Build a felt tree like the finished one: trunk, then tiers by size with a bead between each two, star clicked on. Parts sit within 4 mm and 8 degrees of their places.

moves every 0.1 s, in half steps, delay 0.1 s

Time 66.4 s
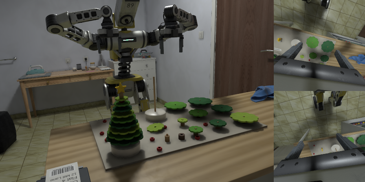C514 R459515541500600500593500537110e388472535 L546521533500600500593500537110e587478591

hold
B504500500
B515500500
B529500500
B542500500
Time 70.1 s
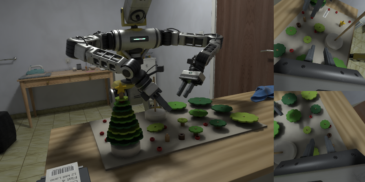C514 R527571435564577496509488401034e432505473 L546568475443571458441500581030e615510557

R547552437515552485500
R537542449512540486500 L500500500500500500500
R522530471505522491500
R509522492501508497500 L500500500
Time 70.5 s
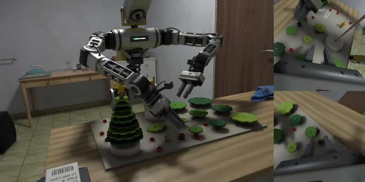C514 R537582423568571482475500403034e445515474 L546568475444571457440500580030e615509556

R504510498
hold
hold
hold
R502514504
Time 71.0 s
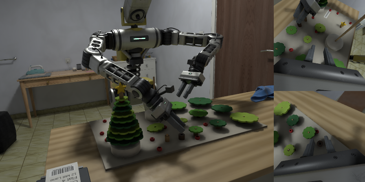C514 R537584423568571481473500404034e448517474 L546568475444571458440500580030e615509556

R500530506
R500536504
R501532502
R501522502
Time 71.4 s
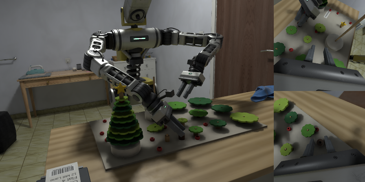C514 R537589423568571481473500404034e449521475 L546568475444571458440500580030e615509556

R500510500
R499504498
hold
hold
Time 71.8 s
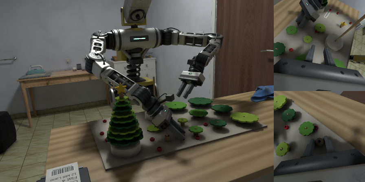C514 R537593424568571481473500404034e450523476 L546568475444571458440500580030e615509556

R500500500500500500483
hold
hold
hold
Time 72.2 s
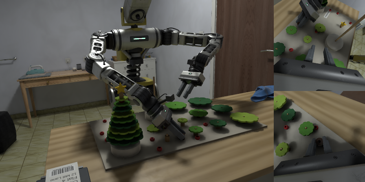C514 R537593424568571481473500404023e450523476 L546568475444571458440500580030e615509556

R500500500500500500493
R500498500500500500504
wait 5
R498474501 L512500512506494508500
R496444506500498500500 L524502525511490515531
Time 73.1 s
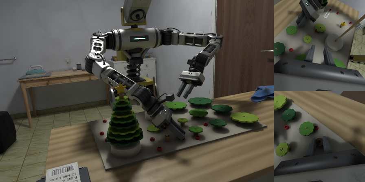C514 R537592424568571481473500404023e450523476 L546568475444571458440500580030e615509556

R488426527500490500500 L531502537516486522500
R476426551500482500500 L536502543519482525500
R467430566502476499500 L539502546520482526500
R465432576503474501500 L538502545520482526500
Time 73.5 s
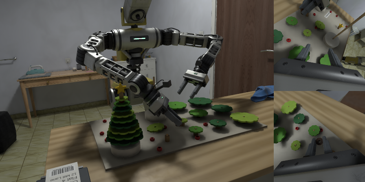C514 R534576431570570487482499402023e436509473 L554569483437566459432479570061e619512570

R464434578500472500500 L538502545520482526500
R462434579500472500500 L538502545520482526500
R462434579502472499500 L540504544520482526500
R461434577502472499500e444468517 L540504544520482526500
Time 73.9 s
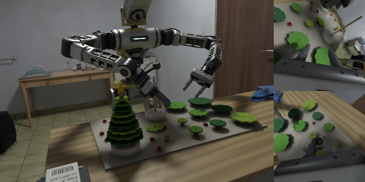C514 R526564446571571499499499400023e425503475 L561569492431559459430458558061e621513579

R461434577500470500500 L539502542520482526500
R462434579501470502500 L539502542520482526500
R462434579501472502500 L540502544520482526500
R462436575500472500500 L540502544520480526500
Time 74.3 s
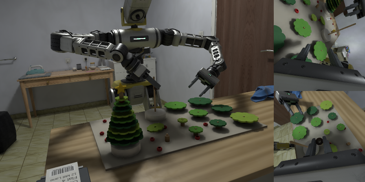C514 R518549463569571514520500402023e413497479 L570569501425551457434437540061e621512590

R466446564502476499500 L540502544520480526500
R475460550502482499500 L539502542520482526500
R488486529 L539502542520482526500
R501506513500496500500 L542502543520482526500
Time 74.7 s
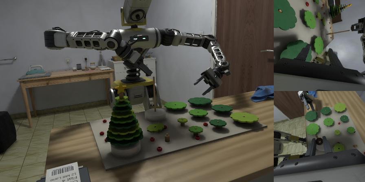C514 R510538476566571525536500407023e405494483 L579570511422542453444419520061e621510599

R503510503 L542504543520482526500
L541504541520482526500
L539502542520482526500
L539502542519484525500
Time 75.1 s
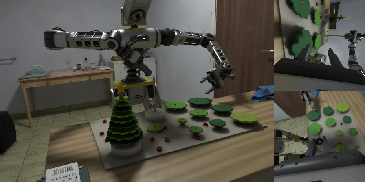C514 R511539478566571526537500407023e405494483 L588570521422534448460408500061e620507605

L535502535516486522500
L527504528513488516500
L515510515508494509500
L504514505
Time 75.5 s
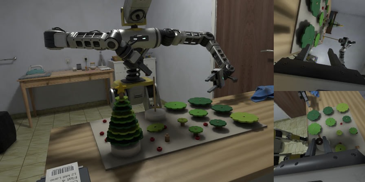C514 R511539478566571526537500407023e405494483 L596571528423528442477404485061e619505608

L499510498500500500500
hold
hold
R516502506 L500512500
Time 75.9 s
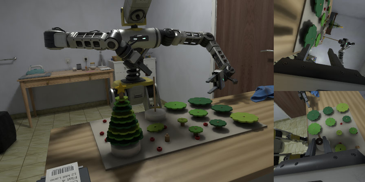C514 R511539478566571526537500407023e405494483 L597573529423528442478404483061e619506608

R531504511 L500524500
R533504512e526492485 L500528500
R526504511e521488489 L500528500
R514512507e515498494 L500528500
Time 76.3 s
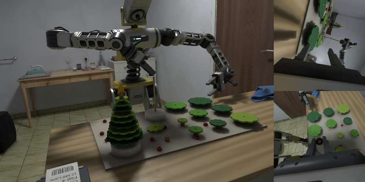C514 R516539480566571526537500407023e409493481 L597577529423527442478404483061e620509606

R503522503 L497528499e501514487
R500542500 L495522498
R500568500 L492516492
R500590500 L490514491
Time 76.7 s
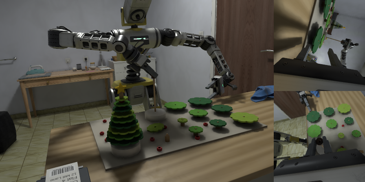C514 R517544481566571526537500407023e411494480 L596582529423527442478404484061e620512603

R500600500 L487504490
R499606498 L485500491
R499604498 L487500490
R500596500 L489500489
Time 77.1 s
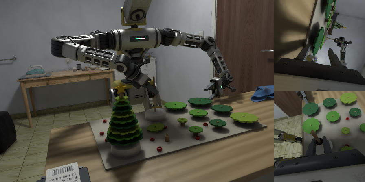C514 R517566481566571527537500407023e414504479 L593584527423528442478404483061e620513602

R500582500 L487500490
R500552500 L488500492
R499522498 L491500493
L494500496
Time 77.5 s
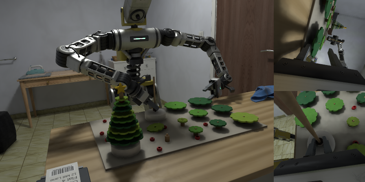C514 R517583481566571526537500407023e417514479 L591584525423528442478404483061e620514601

R500500500
hold
R500500500500500500511 L500500500500500500460
L500500500500500500460
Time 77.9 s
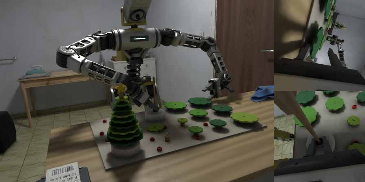C514 R517584481566571526537500407023e417514479 L590584524423528442478404483061e620514601

L500500500500500500460
L500500500500500500479
hold
hold
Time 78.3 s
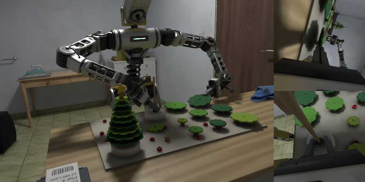C514 R517584481566571526537500407034e417514479 L590584524423528442478404483003e620514601

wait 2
R497488499 L500472500
R490476498 L497444497
R463472490 L477430488498500501500
R433476481500500500495 L454428474495500504500
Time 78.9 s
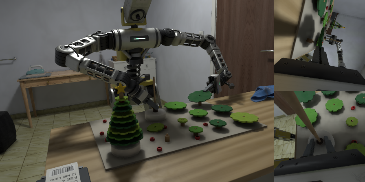C514 R516581480566571526537500407034e416513479 L589576523423528442478404483003e620510604

R411476484e427478537 L437428464494500507500
R399474493 L429432461495500509500
R397476498 L426434459495500509500
R394484497 L426434458494500507500
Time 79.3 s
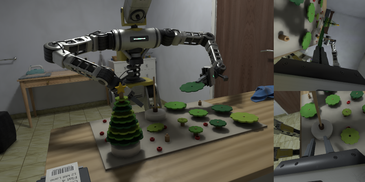C514 R496575477566571526537500407029e400508487 L575561516422522441483402487003e620506606

R393498498 L426434458494500507500
R393512498 L426434458494498507500
R394524497 L424434458494498507500
R399532497 L424440458493500509500e505514456
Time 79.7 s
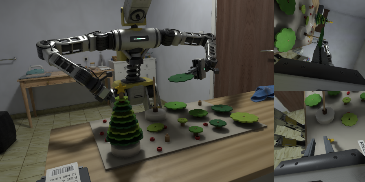C514 R472575477566571526537500407029e386505501 L558546506422516440488401491003e620508603

R414532497 L420458454490500513500
R436526497 L414478450488500514500
R465522500 L409492449492498512500
R490520502 L411498449495498509500
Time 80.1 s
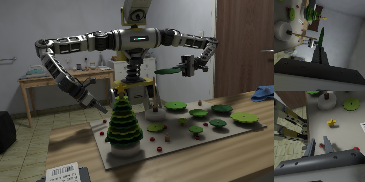C514 R455582476566570526537500407029e381503509 L540538496420504440496400498003e621515590

L423500457
R503504501 L443502468497500503500
L471508482
L491514495
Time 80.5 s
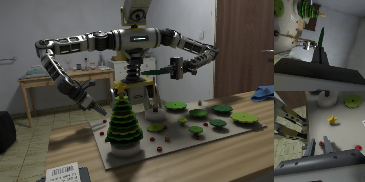C514 R455584477566571526537500407029e381504508 L525539487421500439500400500003e616527576

L500510500
hold
hold
L502504499
L502508499
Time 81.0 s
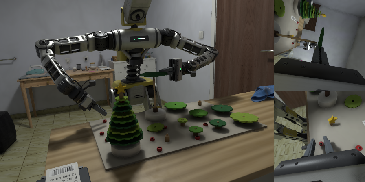C514 R455584477566571526537500407029e381504508 L524540487421500439500400500003e614529575

L500514500
R499502498 L500522500
R500508500 L500544500
R500516500 L500564500
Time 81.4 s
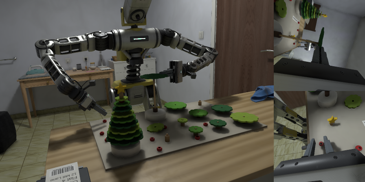C514 R455584476566571526537500407029e381504508 L525543487421500439500400500003e614531575

R500520500 L500580500501498497500
R500520500 L500586500503498497500
R501518502 L500584500509500490500
R500518500 L500576500513500484500
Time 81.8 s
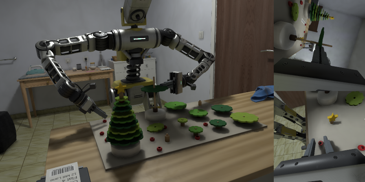C514 R455588477566571526537500407029e382505507 L525560487421501439499400499003e609539577

R500518500 L500564500514500481500
R500518500 L498554501514500481500
R500514500 L499534498510500487500
R500508500 L499516498504500494500
